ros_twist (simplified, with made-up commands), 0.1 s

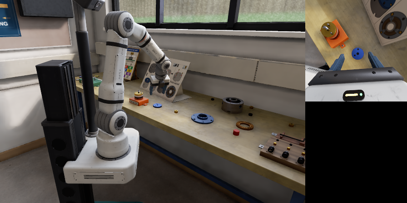R 274 400 961, -13 38 -91, 95 31 0, 75. Base. Camera 244 -782 1357, 0 93 -36, 100 0 1

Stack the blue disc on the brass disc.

twist: {linear: {x: 0.026, y: -0.009, z: -0.097}, angular: {x: -0.02, y: -0.03, z: 0.83}}
gripper: {position: 0.075}
cmd_vel: {linear: {x: 0.000, y: 0.000}, angular: {z: 0.00}}
